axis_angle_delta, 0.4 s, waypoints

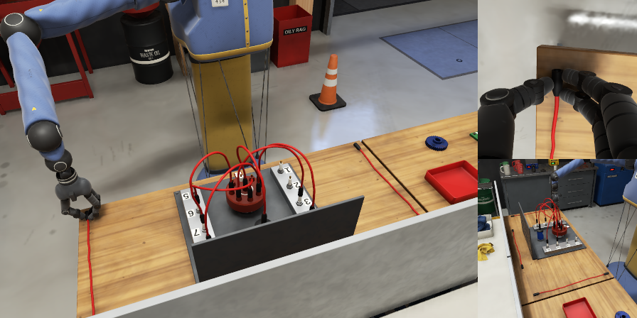R 639 -726 22, 0 0 -100, -3 100 0, 9, tips 0 -17 176, 15 15 178, -15 14 178. Base. Camera 1593 -407 1003, -72 20 -67, 30 95 -4

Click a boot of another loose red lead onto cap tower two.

position: -7.3 -0.1 -0.1; rotation: 0.02 -0.06 -1.00 0.9; gripper: 0.0; thumb: 0.0 1.6 -0.6; index: 0.0 -1.3 -0.5; middle: 0.0 -1.2 -0.5
base: 0.0 0.0 0.0
